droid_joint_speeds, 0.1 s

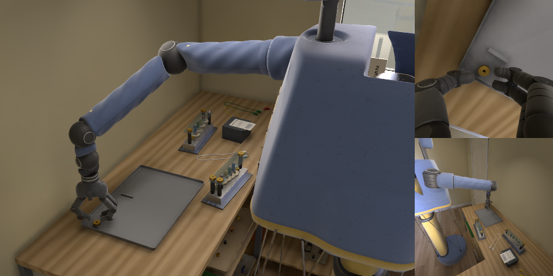R joints 81 14 -111 80 -65 -5 -50, 791 15 36, 0 1 -100, -89 -45 -1, 34, tips 0 -29 159, 15 28 160, -15 28 160. Torso joints 847. Base. Camera -69 1045 1127, 32 -80 -50, -93 -38 1

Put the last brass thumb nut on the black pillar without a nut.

[0.00, 0.00, 0.00, 0.00, 0.00, 0.00, 0.00, 0.79, 0.000, 0.019, 0.000, 0.000, -0.011, 0.001, 0.000, -0.018, 0.001, 0.000, 0.000, 0.000, 0.00]
